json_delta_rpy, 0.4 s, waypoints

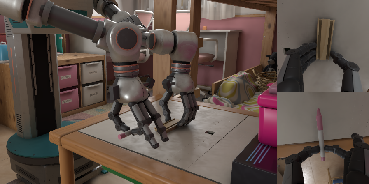R 693 -239 162, 8 1 -100, 100 0 8, 7, tips 0 -15 129, 23 83 143, 0 10 130, -23 86 142. L 693 -17 141, 0 -11 -99, -100 3 -1, 38, tips 0 29 145, 23 -26 147, 0 -26 147, -23 -27 147. Camera 1080 -713 422, -59 77 -24, 79 61 0

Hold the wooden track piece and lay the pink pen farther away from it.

{"right": {"position": {"x": -0.2, "y": 14.9, "z": -8.9}, "rotation": {"roll": -0.4, "pitch": -0.3, "yaw": 0.0}, "grip": 0.00, "thumb": {"thumb_x": 0.0, "thumb_y": 2.2, "thumb_z": -1.4}, "index": {"index_x": 0.0, "index_y": -0.4, "index_z": 0.2}, "middle": {"middle_x": 0.0, "middle_y": -3.8, "middle_z": -2.2}, "ring": {"ring_x": 0.0, "ring_y": 5.1, "ring_z": -3.8}}, "left": {"position": {"x": -0.1, "y": 0.1, "z": -0.2}, "rotation": {"roll": 0.0, "pitch": 0.1, "yaw": 0.0}, "grip": 0.17, "thumb": {"thumb_x": 0.0, "thumb_y": -6.3, "thumb_z": -1.7}, "index": {"index_x": 0.0, "index_y": 2.7, "index_z": -0.8}, "middle": {"middle_x": 0.0, "middle_y": 2.4, "middle_z": -0.8}, "ring": {"ring_x": 0.0, "ring_y": 2.6, "ring_z": -0.8}}}
